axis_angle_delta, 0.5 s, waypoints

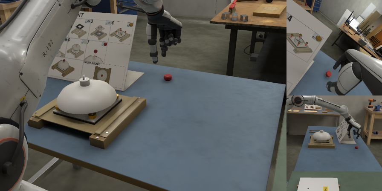R 895 106 123, -2 0 -100, 100 -2 -2, 35, tips 21 28 177, 22 105 178, 9 62 106, -14 57 94, -30 55 84. Base. Camera -95 -347 526, 78 42 -47, 46 -89 -4

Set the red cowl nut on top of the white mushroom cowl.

position: 4.2 -1.6 -6.3; rotation: 0.07 -0.32 0.94 3.4; gripper: 3.5; thumb: 0.0 0.0 0.0; index: 0.0 0.0 0.0; middle: 0.0 0.0 0.0; ring: 0.0 0.0 0.0; little: 0.0 0.0 0.0
base: 0.0 0.0 0.0
